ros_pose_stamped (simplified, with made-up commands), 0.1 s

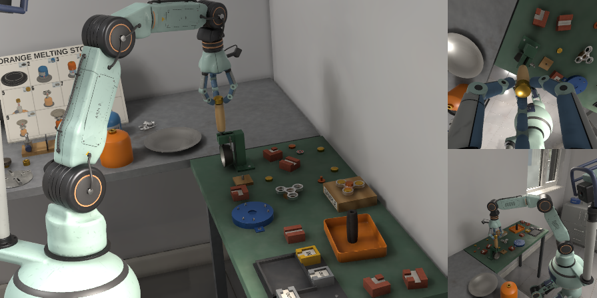R 475 -150 232, 0 0 -100, -80 -60 0, 30, tips 0 -23 145, 20 11 146, -20 11 145. Base. Camera -1300 -1098 1050, 79 42 -44, 43 -90 -9
pose: {position: {x: 0.4748, y: -0.1502, z: 0.2316}, orientation: {x: 0.895, y: -0.446, z: -0.001, w: 0.001}}
gripper: {position: 0.0299}
thumb: {thumb_x: 0.0000, thumb_y: -0.0232, thumb_z: 0.1454}
index: {index_x: 0.0203, index_y: 0.0110, index_z: 0.1457}
middle: {middle_x: -0.0195, middle_y: 0.0113, middle_z: 0.1451}
base: {forward: 0.0000, left: 0.0000, turn_left: 0.000}

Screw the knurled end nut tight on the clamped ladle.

pose: {position: {x: 0.4749, y: -0.1505, z: 0.2315}, orientation: {x: 0.975, y: -0.221, z: 0.000, w: 0.001}}
gripper: {position: 0.0355}
thumb: {thumb_x: 0.0000, thumb_y: -0.0262, thumb_z: 0.1464}
index: {index_x: 0.0233, index_y: 0.0130, index_z: 0.1468}
middle: {middle_x: -0.0225, middle_y: 0.0133, middle_z: 0.1461}
base: {forward: -0.0001, left: -0.0001, turn_left: 0.000}
